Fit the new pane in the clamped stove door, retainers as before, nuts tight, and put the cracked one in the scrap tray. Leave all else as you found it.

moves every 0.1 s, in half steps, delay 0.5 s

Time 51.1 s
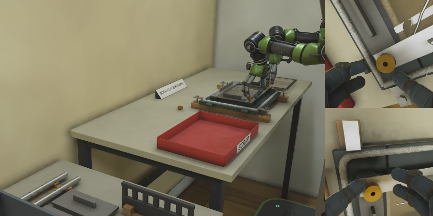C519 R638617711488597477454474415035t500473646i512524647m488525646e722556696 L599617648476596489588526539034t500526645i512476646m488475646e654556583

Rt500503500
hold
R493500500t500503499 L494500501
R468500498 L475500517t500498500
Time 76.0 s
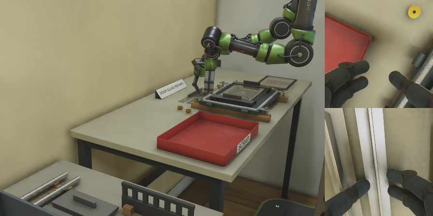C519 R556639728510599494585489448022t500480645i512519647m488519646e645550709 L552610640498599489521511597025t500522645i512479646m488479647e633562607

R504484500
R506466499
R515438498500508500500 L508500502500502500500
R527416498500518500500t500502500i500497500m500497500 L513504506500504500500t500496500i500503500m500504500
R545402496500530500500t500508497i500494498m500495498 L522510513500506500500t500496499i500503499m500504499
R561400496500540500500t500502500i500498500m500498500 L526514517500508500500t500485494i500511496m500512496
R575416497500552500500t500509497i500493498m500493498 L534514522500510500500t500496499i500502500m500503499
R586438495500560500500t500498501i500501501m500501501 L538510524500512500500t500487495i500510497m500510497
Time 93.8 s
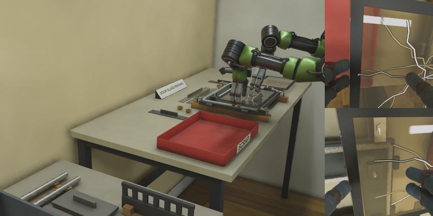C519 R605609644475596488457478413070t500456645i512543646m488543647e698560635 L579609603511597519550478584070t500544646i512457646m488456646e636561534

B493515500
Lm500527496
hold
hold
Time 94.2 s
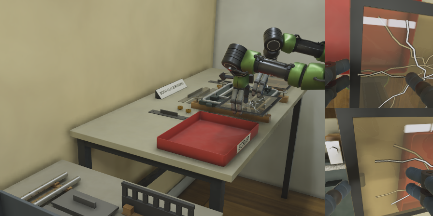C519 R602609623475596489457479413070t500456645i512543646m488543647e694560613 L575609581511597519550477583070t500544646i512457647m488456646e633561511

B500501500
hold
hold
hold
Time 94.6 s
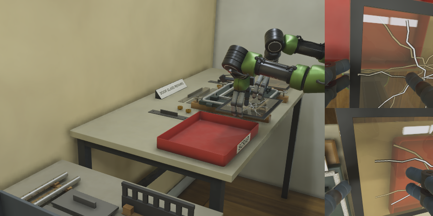C519 R601609617475596489457479413070t500456645i512543646m488543647e693560604 L575609575511597519550477583070t500544646i512457647m488457647e632561503

hold
Li500527495m500527495
hold
R484498486 L502496508
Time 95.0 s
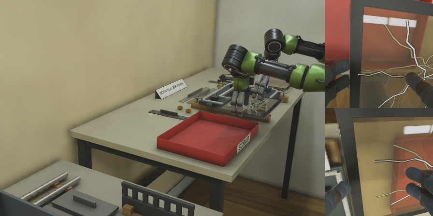C519 R601609618475596488457478413070t500456645i512543646m488543647e693560605 L575609576511598519550478584070t500544646i512457647m488457647e632561503

R475498478 L492498502
R455502469 L473504491
R436508460 L454508481
R415514449 L431514472503502498500m500527496
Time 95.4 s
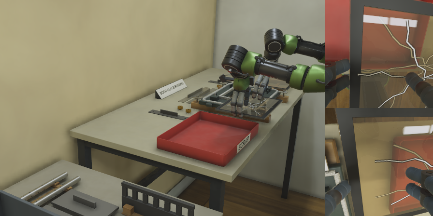C519 R601609617475596488457478413070t500455645i512543646m488543647e693560605 L575609576511597519550478583070t500544646i512457647m488457646e632561503

R399518442 L414518466
R390520436 L406522461
R388522435 L404524458i500525496m500526496
R389524434 L407528459
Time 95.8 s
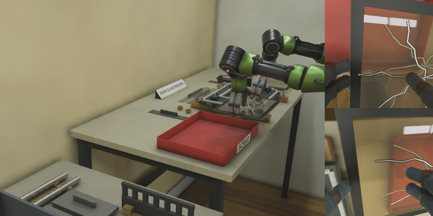C519 R598610616475596488457478413070t500455645i512543646m488543647e691561605 L571610574511597519550478583069t500544646i512457646m488457646e631561504

R395530435496500505500 L412532460
R406536442 L425540466
R420544450 L438548472502502499500
R438550460 L457554484
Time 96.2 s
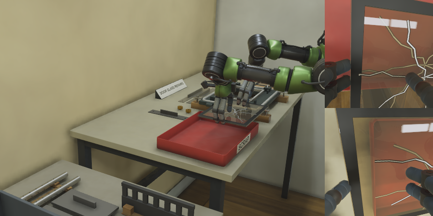C519 R582614608476596489456479413070t500455645i512543646m488543647e676562605 L555614567512597519551477583069t500544646i512458646m488458646e622562510

R458552469 L475558494i500524496m500525497
R472550477 L494556501
R482546483 L504550507
R489536486 L510540508
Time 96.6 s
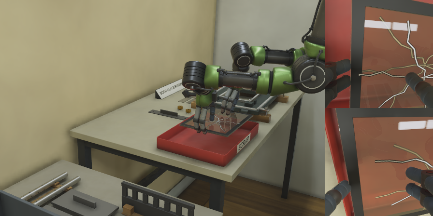C519 R566621600475596489456478413070t500456645i512543646m488543647e659560603 L539621558512597520551477583069t500544646i512458646m488458646e609561514

R490524487t500528495i500502500m500502500 L511530510t500502500i500522497m500523497
R490512487t500519499i500510500m500510500 L511518510t500510500i500513500m500514500
Rt500511502i500516500m500516500 L511508510t500516500i500504502m500505502
Rt500508502 Li500501502m500502502
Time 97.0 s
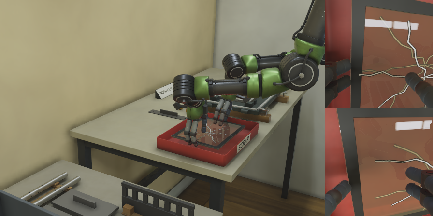C519 R560632597475596489456478413070t500456645i512543646m488543647e651558601 L532631555512597519551477583068t500544646i512458646m488458647e600560515

R492498491t500506502 L510500508i500500501m500501501
Rt500505502 Li500500501m500501501
Rt500504501 Li500499500m500501500
Rt500502501 Li500499500m500499500
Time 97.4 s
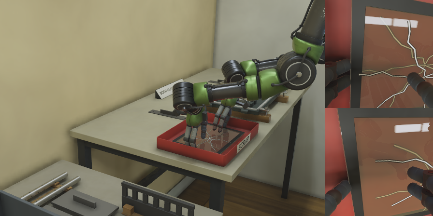C519 R560637597475596488456478413078t500455646i512550647m488550647e649557601 L533636555512597519551477583079t500551646i512455647m488455648e598559515

Rt500501500 L504502502i500498500m500498500
Rt500499500 Li500497499m500498499
R500502500t500497499 Li500496499m500496499
Rt500495499 L503500501i500495499m500495499
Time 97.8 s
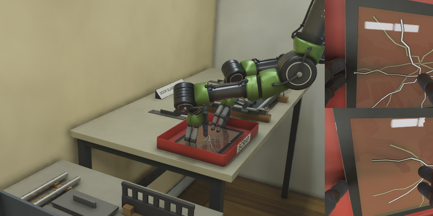C519 R559636596475596488456478413090t500451648i512558647m488558647e648557601 L533636556512597520551477583093t500559646i512450648m488450649e598559515

Rt500494499 Li500494499m500494499
R504500502t500492499 Li500494499m500494499
Rt500492499 L503498498i500494499m500494499
Rt500492499 Li500495499m500495499
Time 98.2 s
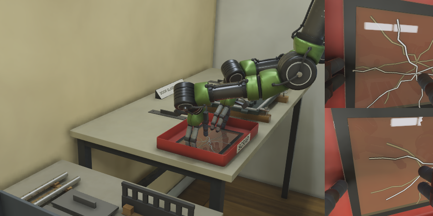C519 R559636596474596488456477413092t500450648i512558647m488558647e648557600 L533636556512597520551477583095t500560646i512447648m488448648e598559515

R504500502t500494499 Li500496499m500496499
Rt500495499
R504500502t500496499 L502498499
Rt500497499 Li500498500m500498500
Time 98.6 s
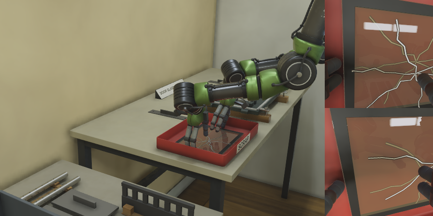C519 R558636596474596487457477413098t500443646i512558647m488558647e648557601 L533636557512597520551477583100t500560646i512442647m488443647e598559515

Rt500498499
Rt500499499 Lm500499500
Rt500500499
Rt500501500 Li500500501
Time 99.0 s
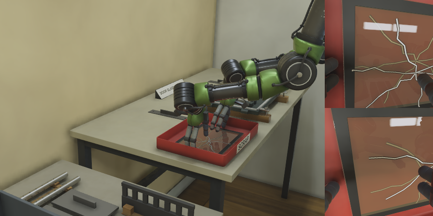C519 R558636596474596487457477413102t500439646i512558647m488558647e648557601 L534636556513597520551476583102t500560646i512440646m488440646e598559515

R503498501 Li500501500m500501500
Rt500502501 L503498501
hold
Rt500502501 L504498502i500501500m500501500
hold
L504498502
Rt500501500
Rt500501500
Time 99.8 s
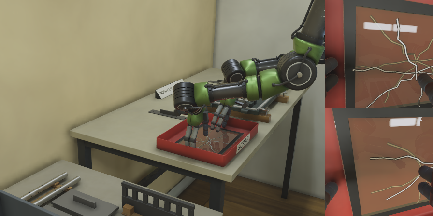C519 R559636596474596487457476413103t500439645i512558647m488558647e649557601 L533636556513597520551476583103t500560646i512440646m488440646e598559515

hold
R503496501t500501500 L503496501
R503490501 L503488501
R504476502 L503476501
R507458503t500499500 L507458503
R516442511t500506500i500494500m500495500 L516440511t500495500i500506500m500507500
R537434526t500512500i500488500m500489500 L537432526t500489500i500512500m500513500
R562434544i500488500m500489500 L562432544t500489500i500512500m500513500
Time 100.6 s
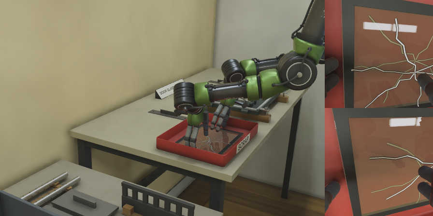C519 R559636596474596487457476413101t500440646i512558647m488558647e649557601 L534636557513597520551476583102t500560646i512440646m488440646e599559515

R584440561t500511500i500489500m500489500 L584440561t500489500i500512500m500511500
R597446570i500495500m500495500 L598446572t500496499i500505500
R601450574t500501500i500499500m500499500 L600450575t500496499i500505500
R593456568t500506500i500495500m500496500 L593456568t500494500i500505500m500505500
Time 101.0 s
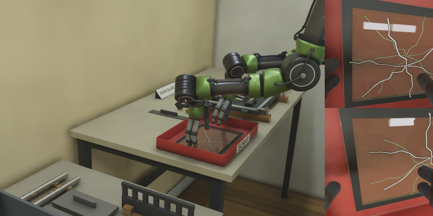C519 R560628597474596487457476413096t500443646i512556647m488556647e651558601 L535628558513597520551476583097t500558646i512443646m488443646e601560515

R573466554t500519498i500485499m500485499 L572466552t500499500i500501500m500501500
R550478535t500501500i500499500m500499500 L550476535t500499500i500501500
R525488518m500501500 L525488518t500501500
hold
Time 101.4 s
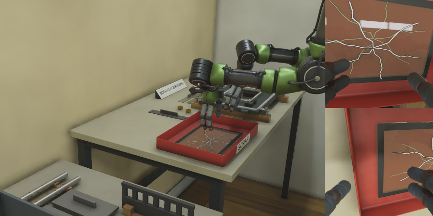C519 R574618607473595487457476413073t500455646i512544647m488545647e665561604 L549618568512597520551477583074t500546645i512455646m488456646e613561513

R503498501 L503498501
Ri500501500
hold
hold
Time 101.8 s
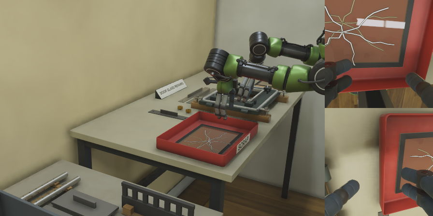C519 R586612617474595487457476413062t500461645i512540647m488540647e679562605 L561612578512597520551477583069t500544645i512457646m488458646e621562510

hold
L502500499
hold
hold
hold
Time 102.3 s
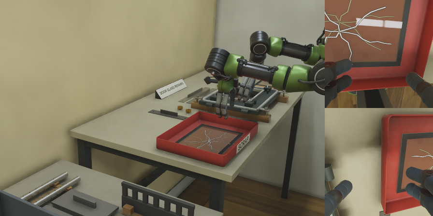C519 R586612617474596487457476413069t500456646i512543647m488542647e680562605 L561612578513597520551476583070t500544645i512457646m488457646e621562510

B500499500
B502494500
B506485500
B511475500
B515467500
B519459500
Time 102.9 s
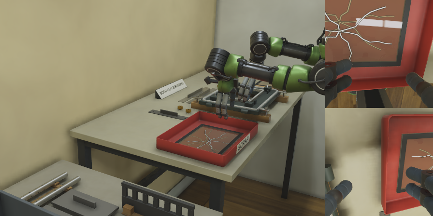C519 R587612617474596487457476413069t500456646i512543647m488542647e680562605 L561612578513597520551476583070t500544645i512457646m488457646e621562510

L501500506 B522452500
B524446501
B525443501
B527440500
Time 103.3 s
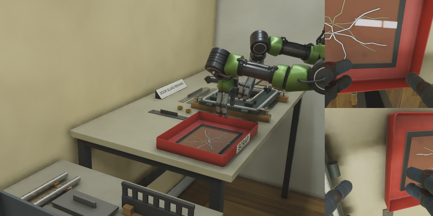C519 R587611622474596487457477413069t500456646i512543647m488542647e681562611 L562612583513597521551476582070t500544645i512457646m488457646e622562516

B527438500
B527438500
B527439500
B526442500
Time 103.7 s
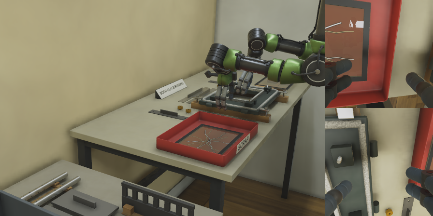C519 R590612645474596487457476413069t500456646i512543647m488542647e683562633 L565612606513597520551476583070t500544645i512457646m488457646e625562538

B524446501
B522452501
B519458500
B515466500
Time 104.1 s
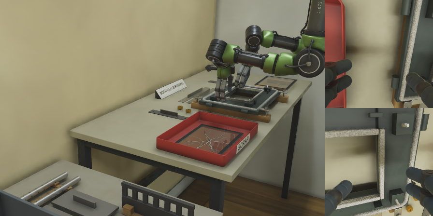C519 R594612674474596487457476413069t500456646i512543647m488542647e687562662 L569612635513597520551476583070t500544645i512457646m488457646e629562567

B511474500
B508483500
hold
hold
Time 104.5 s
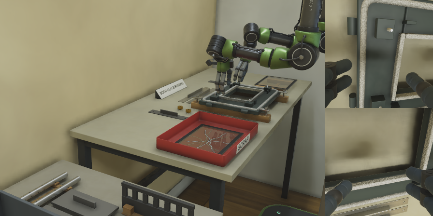C519 R598612703474596486457476413069t500456646i512543647m488542647e691562693 L573612664513597520551477583070t500544645i512457646m488457646e633562598

hold
hold
hold
hold
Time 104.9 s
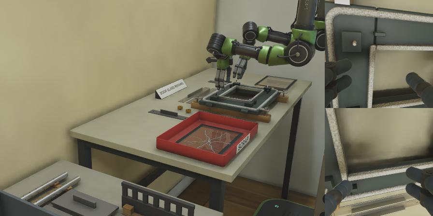C519 R599612713474596486457476413069t500456646i512543647m488542647e692562701 L574612674513597520551477583070t500544645i512457646m488457646e634562606

hold
hold
hold
hold
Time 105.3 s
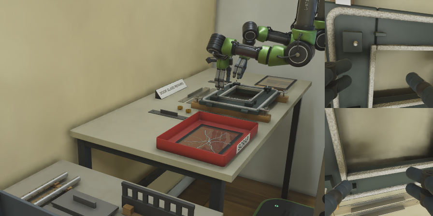C519 R599612712474596487457476413069t500456646i512543647m488542647e692562701 L574612673513597520551476583070t500544645i512457646m488457646e634562606

R510498505 L509498504
R521500520 L517500513
R541502541 L532500525
R557502559 L544500539
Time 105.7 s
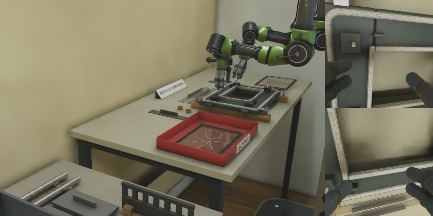C519 R599612713474596487457476413069t500456646i512543647m488542647e692562701 L574612674513597520551476583070t500544645i512457646m488457646e633562606

R576502575 L558500549
R588502587500498500500 L567500557500498500500
R595502595 L576500564
R596502596 L579500569
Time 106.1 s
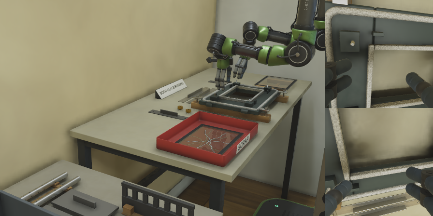C519 R600612714474596487457476413069t500456646i512543647m488542647e693562701 L575612674513597520551476583070t500544645i512457646m488457646e634562606

R596500596 L583500576
R596500596 L586500581
R596500596503500501500 L591498588
R597500595 L595498592
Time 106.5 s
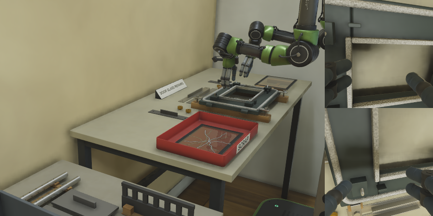C519 R612612726474596486457476413069t500456646i512543647m488542647e702561698 L583612682513597520551477583070t500544645i512457646m488457646e636562604

R597500595 L596498594
R597500595 L597498595
R597500595 L597498595
R599500597 L596498596
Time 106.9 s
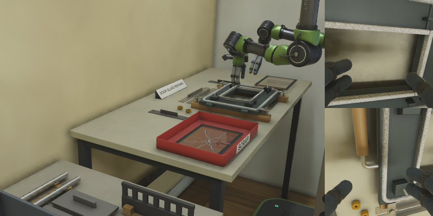C519 R628613744474595485458475413069t500456646i512543647m488542647e708559690 L598612696512597519550477583070t500544645i512457646m488457646e636562603

R599502597 L596502596
R597504598 L596504596
R595508595 L596510594
R594512593 L594514590
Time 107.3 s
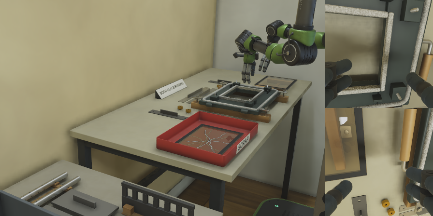C519 R645613760473595486458475413069t500456646i512543647m488542647e703559683 L614612712512597519550477583070t500544645i512457646m488457646e632562607

R591520588 L590522586
R586526581 L584526580
R575530569 L573528570
R562530556 L560528557
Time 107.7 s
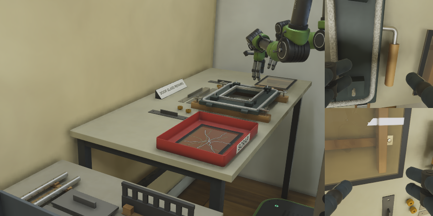C519 R662613777473595486458475413069t500456646i512543647m488542647e693561687 L631613729512597519550477583070t500544645i512457646m488457646e630561619

R545524540 L545522540
R530518526 L529516525
R514508512 L516506511
R507502503
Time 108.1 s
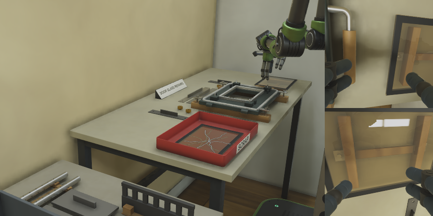C519 R680618795473595486458475413069t500456646i512543647m488542647e689562703 L649617747512597519550477583070t500544645i512457646m488457646e633557637

hold
hold
R501498497
hold
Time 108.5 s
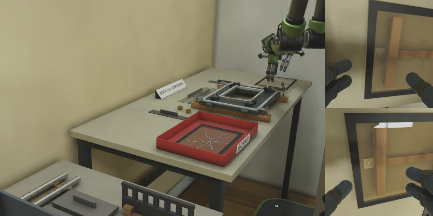C519 R687622803473595486458475412069t500456646i512543647m488542647e690562708 L656621754512597520550477583070t500544645i512457646m488457646e634554644

hold
R498498497 L498498497
hold
hold
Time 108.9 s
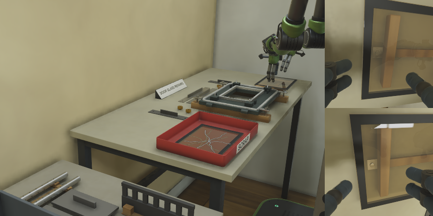C519 R688622803474595486458476412069t500456646i512543647m488542647e690561709 L657621755513597520550476583070t500544645i512457646m488457646e635554644

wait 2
R498498501 L498500501
R496498505 L498500504
R495498508 L497498507
R495498508 L499498505
R496498505
hold
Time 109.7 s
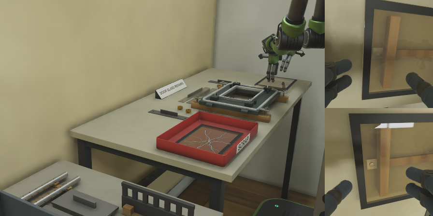C519 R687622803474595486458476412069t500456646i512543647m488542647e690561709 L656621755513597520550476583070t500544645i512457646m488457646e635554644

hold
hold
hold
hold
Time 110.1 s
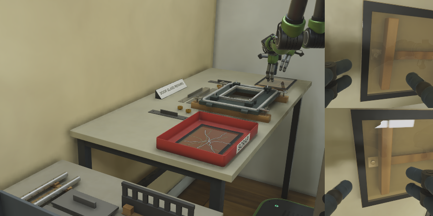C519 R687622805474595486458476412069t500456646i512543647m488542647e690561710 L656621756513597520550476583070t500544645i512457646m488457646e635553646

R501512497 L502512499
R500526496 L503526501
R499542494 L504542502
R498550492 L505550504
R497546490 L505546504
R497534490 L505534504
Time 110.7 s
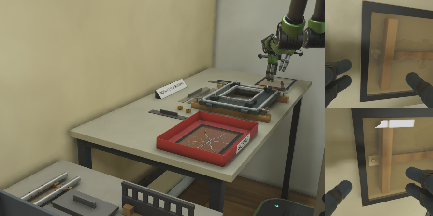C519 R686622805474595486458476412069t500456646i512543647m488542647e690561711 L656622756513597520550476583070t500544645i512457646m488457646e635553646

R494520487 L507518508
R491508482 L509508511
R489502478 L511500514
R490498480 L511498514
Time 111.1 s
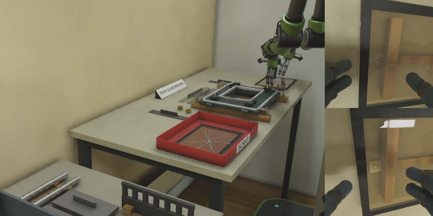C519 R686630804474595486458476412069t500456646i512543647m488542647e690561711 L657629757513597520550477583070t500544645i512457646m488457646e635552649

R491498482 L511498514
R492500484t500505500 L508498514
Rt500508500 Li500506501m500506501
R495502489t500511500 Li500509501m500508501
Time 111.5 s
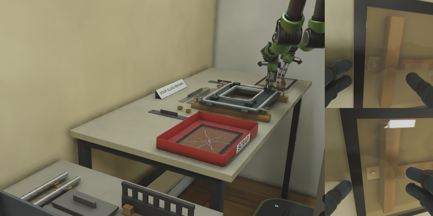C519 R684634802474596486458476412071t500454646i512543647m488542647e689561709 L658633760513597520550477583071t500544645i512456646m488457646e636549654

Rt500513500 Li500511501m500511501
Rt500515500 Li500513501m500513501
Rt500516500 Li500515500m500514501
Rt500518500 Li500516500m500515501
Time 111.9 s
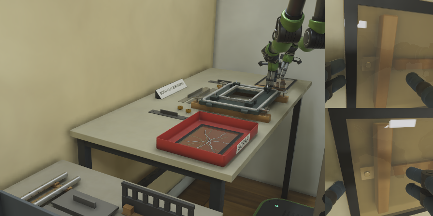C519 R684633801474596487458477412077t500448645i512543647m488542647e689562707 L659633761512597519550477583077t500544645i512450646m488450646e636547657

Rt500519500 Li500517500m500516500
Rt500521500 L505496504i500518500m500517500
Rt500522499 Li500518500m500518500
Rt500523499 Li500519500m500519500
Rt500524499 Li500520500m500519500
R495498489t500524499 L506492506i500521499m500520499
R494496487t500525498 L506488506i500521499m500520499
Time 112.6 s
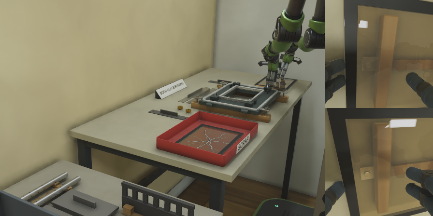C519 R684633801474596488458477412077t500449645i512543647m488542647e689562707 L659633761512598518550478584076t500544645i512451646m488451646e636547658

R493488485t500526498 L506478506i500521499m500521499
R492476484t500526498 L503466505i500521499
R489460478t500527497 L497448499i500522498m500521498
R485446472t500528497 L492434491
R475438459 L482422478i500522498m500521498
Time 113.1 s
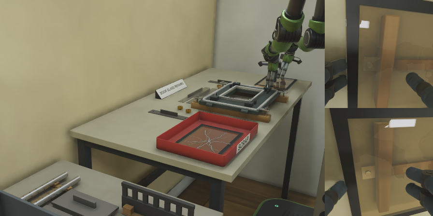C519 R684633801474596488458478412075t500451645i512543647m488542647e689562707 L659633761512598518551479584074t500544645i512453647m488453647e636547657

R464434449t500528496 L471420468i500523497m500521498
R446442437 L455428457
R429452426 L438440448m500521497
R413470417t500526496 L424456441i500523497m500521497
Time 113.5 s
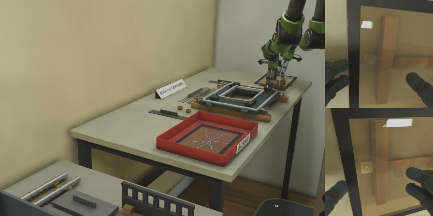C519 R683628801474596488458477412073t500452646i512543647m488542647e689562706 L658629760512598518551478583072t500544645i512454647m488455647e636549654

R403482409 L414468435m500521497
R398492405t500526496 L410478428m500521497
R398496398 L408484425
R401498394 L411488418
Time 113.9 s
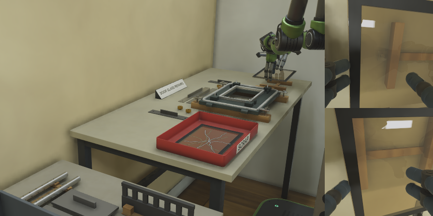C519 R677617794474596488458478412070t500456645i512543647m488542647e689562700 L651618752512598519550478583071t500544645i512456647m488456647e633555643

R403500390 L414488416
R408500387 L418490412i500523496m500522497
R412500385 L422490409i500524496
R414500381 L424490406
